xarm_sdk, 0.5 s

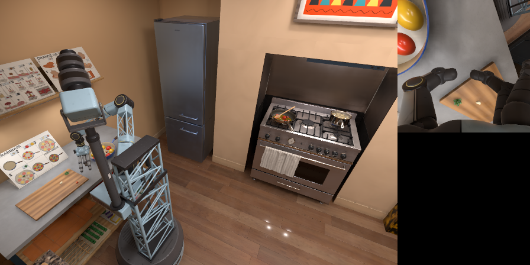R 580 -2 75, -16 12 -98, -78 59 20, 26, tips 0 -26 158, 30 124 157, 0 24 160, -30 125 157. Base. Camera -882 619 1288, 41 -71 -57, -87 -50 0
arm.set_servo_cartesian([580.2, -1.8, 74.8, 168.3, -0.1, -126.9])
arm.set_gripper_position(145)
arm.move_thumb(0.0, -25.7, 157.7)
arm.move_index(30.3, 124.1, 157.3)
arm.move_middle(0.0, 23.6, 160.2)
arm.move_ring(-30.3, 124.8, 156.8)
base.move(0.0, 0.0, 0.0)

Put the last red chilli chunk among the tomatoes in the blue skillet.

arm.set_servo_cartesian([536.9, 127.7, 76.7, 170.5, 0.1, -111.7])
arm.move_thumb(0.0, -25.7, 157.4)
arm.move_index(30.3, 124.5, 156.9)
arm.move_middle(0.0, 23.4, 160.4)
arm.move_ring(-30.3, 125.9, 156.3)
